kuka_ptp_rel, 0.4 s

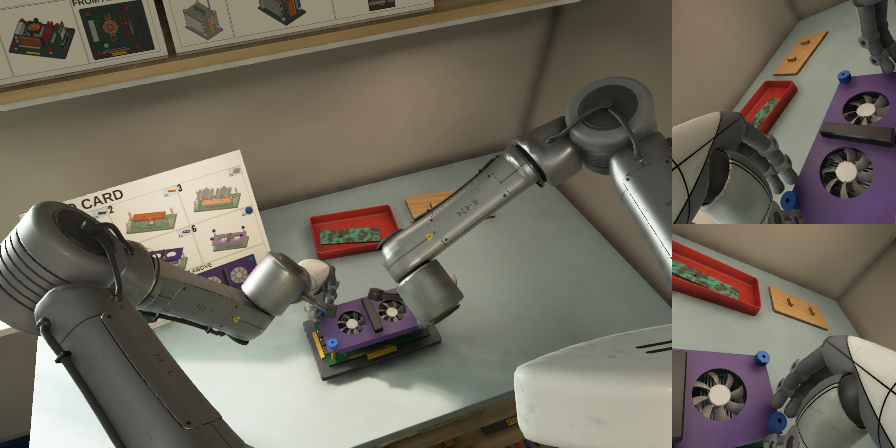R joints 100 33 -107 110 -114 83 -40, 526 -86 905, -1 0 -100, 79 -62 0, 24, tips 15 30 134, 25 71 135, 7 71 135, -11 44 71. L joints 103 50 -136 114 6 -20 115, 601 95 907, -1 -1 -100, -78 62 0, 23, tips 15 -31 134, 26 -70 135, 7 -71 135, -11 -44 71. Torso joints 730. Base. Camera 33 224 1734, 67 -19 -72, -31 -95 -3

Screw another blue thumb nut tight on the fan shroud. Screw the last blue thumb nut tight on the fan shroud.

R: PTP_REL {A1 3.62, A2 11.29, A3 -7.92, A4 9.87, A5 -22.26, A6 -31.35, A7 -32.59}
R: GRIP(20.0)
R: SET_thumb({thumb_x 0.5, thumb_y 3.1, thumb_z 0.2})
R: SET_index({index_x 0.0, index_y -2.4, index_z 0.0})
R: SET_middle({middle_x 0.0, middle_y -3.6, middle_z 0.0})
L: PTP_REL {A1 -3.45, A2 -8.08, A3 13.40, A4 7.12, A5 35.39, A6 -43.13, A7 21.48}
L: GRIP(18.8)
L: SET_thumb({thumb_x 0.6, thumb_y -3.4, thumb_z 0.8})
L: SET_index({index_x 0.0, index_y 2.1, index_z 0.0})
L: SET_middle({middle_x 0.0, middle_y 3.9, middle_z 0.0})
SET_base({forward 0.0, left 0.2, turn_left 0.05})
